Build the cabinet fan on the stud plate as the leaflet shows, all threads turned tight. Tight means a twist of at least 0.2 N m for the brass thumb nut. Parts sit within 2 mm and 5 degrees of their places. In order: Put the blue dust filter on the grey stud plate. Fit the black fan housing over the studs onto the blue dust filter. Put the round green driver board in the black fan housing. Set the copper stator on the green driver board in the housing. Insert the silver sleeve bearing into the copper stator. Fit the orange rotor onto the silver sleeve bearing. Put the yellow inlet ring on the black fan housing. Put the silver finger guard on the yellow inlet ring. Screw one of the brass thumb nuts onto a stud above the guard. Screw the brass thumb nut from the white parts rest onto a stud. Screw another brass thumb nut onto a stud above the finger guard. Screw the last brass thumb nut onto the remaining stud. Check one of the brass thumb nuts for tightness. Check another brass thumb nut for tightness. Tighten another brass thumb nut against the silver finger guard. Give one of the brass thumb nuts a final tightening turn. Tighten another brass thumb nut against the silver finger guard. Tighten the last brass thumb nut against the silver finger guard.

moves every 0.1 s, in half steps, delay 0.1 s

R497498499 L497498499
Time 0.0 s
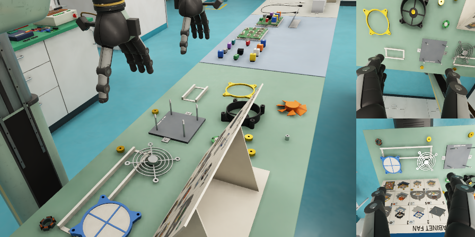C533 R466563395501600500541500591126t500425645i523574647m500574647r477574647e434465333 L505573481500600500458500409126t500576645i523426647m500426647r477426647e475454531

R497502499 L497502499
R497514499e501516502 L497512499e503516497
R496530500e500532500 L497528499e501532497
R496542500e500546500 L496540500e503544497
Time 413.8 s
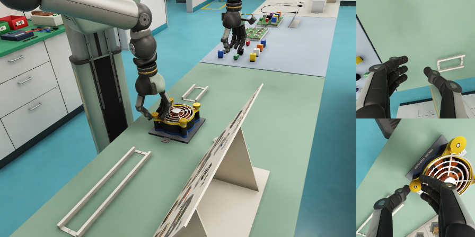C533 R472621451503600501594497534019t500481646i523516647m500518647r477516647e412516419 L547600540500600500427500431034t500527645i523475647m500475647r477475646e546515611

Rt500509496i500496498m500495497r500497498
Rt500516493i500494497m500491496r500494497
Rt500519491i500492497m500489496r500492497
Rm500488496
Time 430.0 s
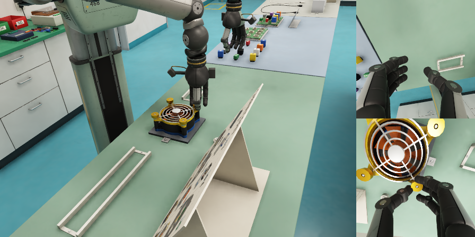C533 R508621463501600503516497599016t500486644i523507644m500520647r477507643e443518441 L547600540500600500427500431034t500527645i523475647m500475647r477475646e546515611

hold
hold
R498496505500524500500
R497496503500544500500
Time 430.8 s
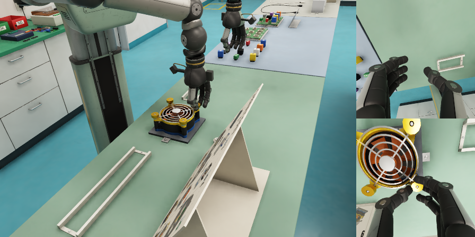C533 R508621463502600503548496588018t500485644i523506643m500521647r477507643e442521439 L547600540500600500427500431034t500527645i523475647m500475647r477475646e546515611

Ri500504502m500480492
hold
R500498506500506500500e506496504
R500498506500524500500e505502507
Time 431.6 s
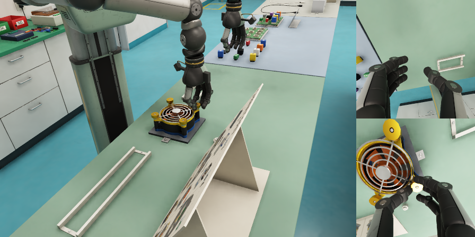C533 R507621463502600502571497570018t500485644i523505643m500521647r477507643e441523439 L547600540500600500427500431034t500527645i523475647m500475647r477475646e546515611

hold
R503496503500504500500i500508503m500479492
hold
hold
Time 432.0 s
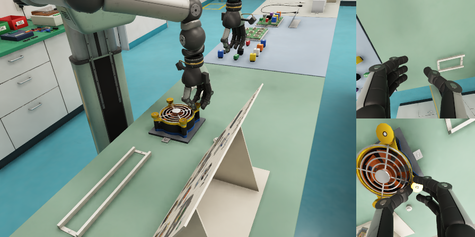C533 R507621463502600502577497564017t500485644i523504642m500520647r477507643e441524438 L547600540500600500427500431034t500527645i523475647m500475647r477475646e546515611

Rt500511495i500506503m500484494
Rt500504499i500502501m500495499
Rt500499500i500501500m500501500
Rr500501500
Rt500500499i500503500r500502500
Rt500500499i500504501m500501500
Rt500498500i500507502m500503500r500504501
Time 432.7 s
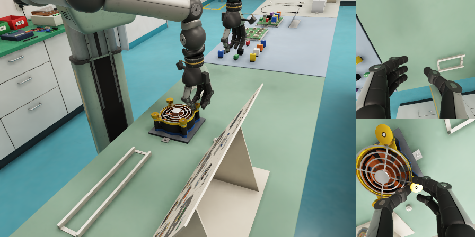C533 R507621463502600502577497564022t500482644i523502641m500522647r477508643e441524438 L547600540500600500427500431034t500527645i523475647m500475647r477475646e546515611

Rt500494500i500517504m500506500r500510502
Rt500490501i500525505m500506500r500513503
Rt500490500i500526504m500503499r500512502
Rt500495500i500512502r500508502
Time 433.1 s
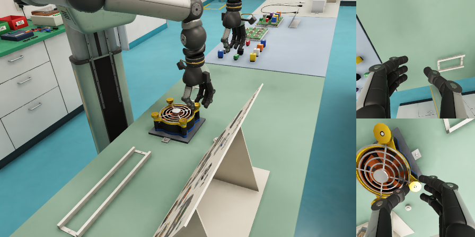C533 R508621463502600502577497564033t500476645i523520645m500527647r477518645e441524438 L547601540500600500427500431034t500527645i523475647m500475647r477475646e547515611

Rt500499500i500502501m500498500r500505501
hold
Ri500497500
hold
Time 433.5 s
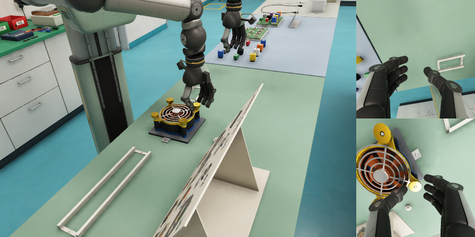C533 R508621463502600502577497564035t500473645i523526647m500526647r477524646e441524438 L547600540500600500427500431034t500527645i523475647m500475647r477475646e547515611

hold
R496480501e503476501
R496464501500494500500e501456504
R491462504499468498500e500454504
R481472507497438499500e496462501
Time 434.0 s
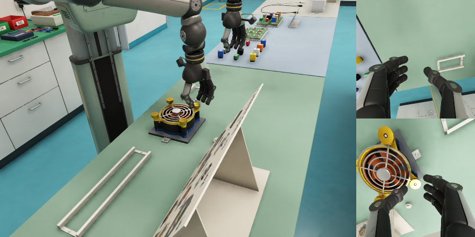C533 R508617463503600502576497565034t500473645i523525647m500525647r477525646e441519439 L547601540500600500427500431034t500527645i523475647m500475647r477475646e547514611

R478482509497418499500e497462503
R475494512497410499500e499480503
R475498512497408499500
R474498510498406501500
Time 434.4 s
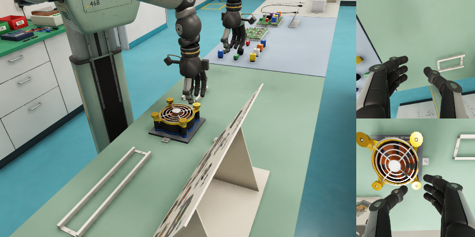C533 R504614465502600501531498595034t500473645i523525647m500525647r477525646e440511438 L547600540500600500427500431034t500527645i523475647m500475647r477475646e546515611

R476498510498406501500
R477498512498408501500
R475498512498406501500e503468514
R475498512497406499500e502466514
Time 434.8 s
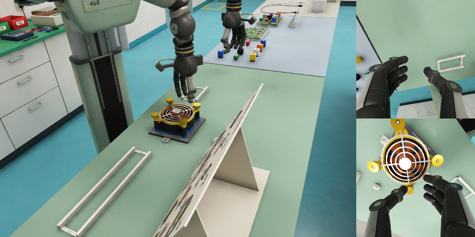C533 R499614467501600500462500593034t500473645i523525647m500525647r477525646e439506439 L547601540500600500427500431034t500527645i523475647m500475647r477475646e546515611

R477498512497408499500e502470514
R475498512498408501500e502470516
R475498512499410503500e502470516
R475498512499406503500e503470518
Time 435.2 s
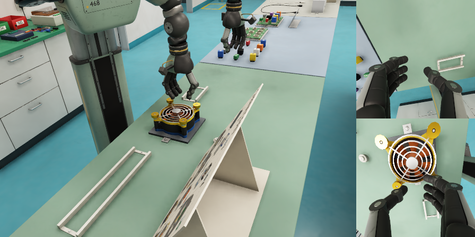C533 R495614470501600499412502547034t500473645i523525647m500525647r477525646e439499442 L547601540500600500427500431034t500527645i523475647m500475647r477475646e546515611

R477498512501406502500e504472520
R476498510501406502500
R477498512499408503500
R477498512499408503500e504482516
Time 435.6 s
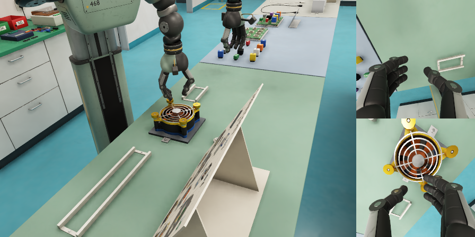C533 R490614473500600499402500478034t500473645i523525647m500525647r477525646e439492446 L547601540500600500427500431034t500527645i523475647m500475647r477475646e546515611

R475498512499406503500e497494499
R475500512501408502500e497498497
R477502512501410502500e501492508
R478504509499418503500e503502501
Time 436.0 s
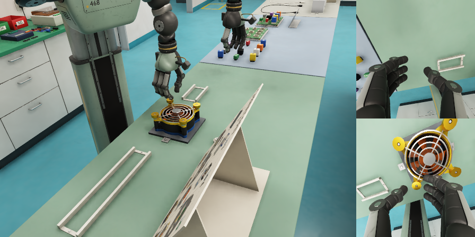C533 R485614475500600497439498421034t500473645i523525647m500525647r477525646e439489448 L547601540500600500427500431034t500527645i523475647m500475647r477475646e547515611

R485516506499448503500e506520493
R493530503501478502500
R496532501
R498524501e507530491
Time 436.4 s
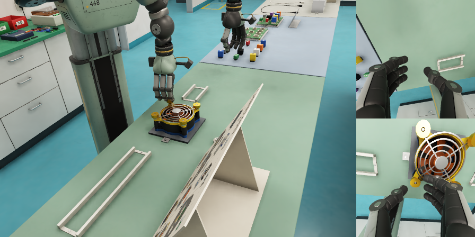C533 R482618477499600497475496403034t500473645i523525647m500525647r477525646e440492447 L547601540500600500427500431034t500527645i523475647m500475647r477475646e547515611

R498514501
hold
hold
hold
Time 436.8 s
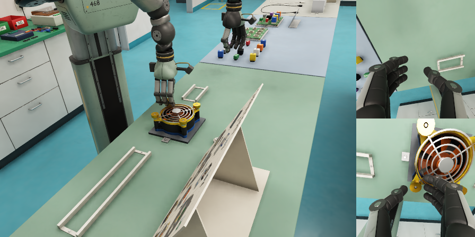C533 R482621477499600497475497403034t500473645i523525647m500525647r477525646e441496446 L547600540500600500427500431034t500527645i523475647m500475647r477475646e546515611

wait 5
Rt500503500i500497500m500496500r500497500
R496498500t500506500i500493500m500493500r500494500
Rt500509500i500490500m500490500r500491500
Rt500511500i500489500m500489500r500489500
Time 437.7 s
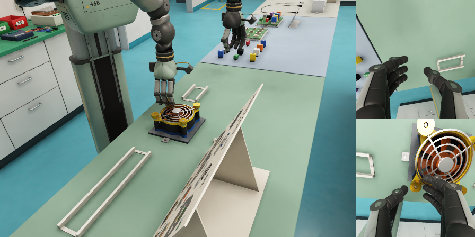C533 R482621477499600497475497403029t500475645i523523647m500522647r477522646e441496446 L547601540500600500427500431034t500527645i523475647m500475647r477475646e546515611

Rt500504499i500498499m500497499r500498499
Rt500509496i500497498m500495497r500497498
Rt500516492i500495497m500490495r500496497
Rt500518492m500489496r500494498
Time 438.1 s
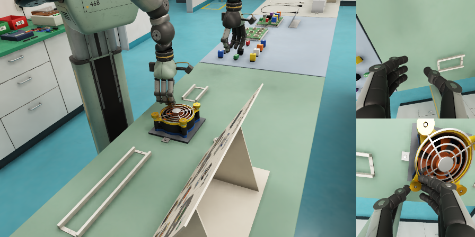C533 R482621477499600497475497403020t500481645i523515646m500518647r477515645e441496446 L547601540500600500427500431034t500527645i523475647m500475647r477475646e546515611

Rt500517493i500494498m500487496r500494498
R497498497499502498500m500486495r500496499
R497498497499510498500m500485495
R499496498500524500500t500516493i500495499r500498500
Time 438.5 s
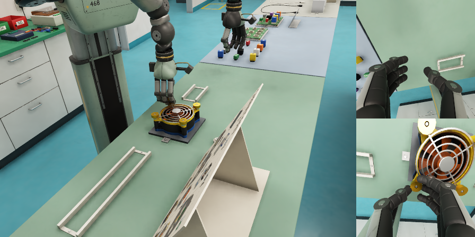C533 R482621477499600497475497403018t500483644i523511644m500519647r477509643e441496446 L547601540500600500427500431034t500527645i523475647m500475647r477475646e547515611

R499498498500536500500
R499498498500542500500
R497496499500544500500
R497498499500546500500
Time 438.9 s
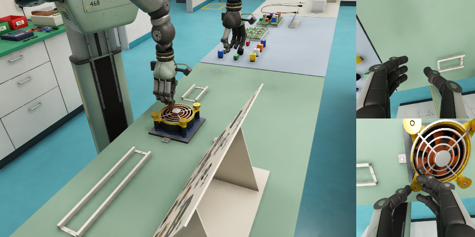C533 R483621477498600497453497412018t500483644i523510645m500519647r477507643e441498444 L547600540500600500427500431034t500527645i523475647m500475647r477475646e547515611

R499498498498536501500
R497498499498520501500
hold
hold
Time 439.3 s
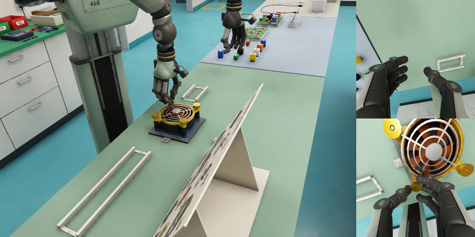C533 R483621477497600497433496426018t500483644i523510645m500519647r477507643e441500443 L547601540500600500427500431034t500527645i523475647m500475647r477475646e547515611

R497498499500524500500
R499498498500546500500
R499498498499552498500
R497498499499546498500t500514495i500498499r500501501
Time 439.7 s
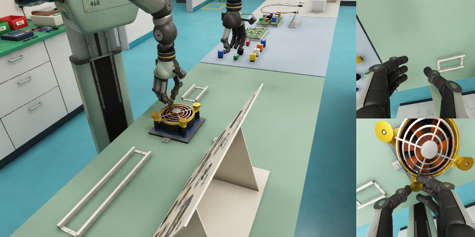C533 R483621478497600498422496438018t500483644i523510645m500519647r477507643e440502442 L547601540500600500427500431034t500527645i523475647m500475647r477475646e547515611

R497498499500528500500t500516493i500497498m500484494r500501500
hold
Rt500516494i500496499m500483495r500498500
hold
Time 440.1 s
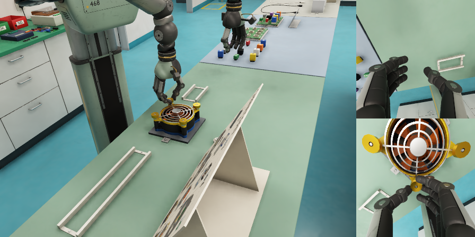C533 R483621478497600499410496456017t500484644i523509644m500519647r477508643e440504441 L547601540500600500427500431034t500527645i523475647m500475647r477475646e547515611

R497496497500504500500
R497498497500524500500
R499498498500544500500
R499498498498550501500e500512496
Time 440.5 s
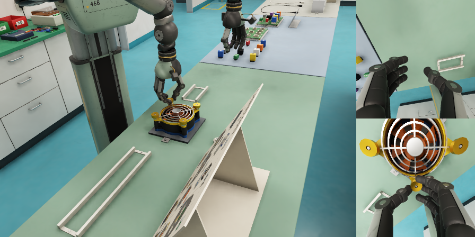C533 R484621478497600499405496468016t500484644i523509644m500518647r477506644e439505440 L547601540500600500427500431034t500527645i523475647m500475647r477475646e547515611

R497498499498546501500
R497498499499528498500
R495498498m500482493
R495498498500502500500
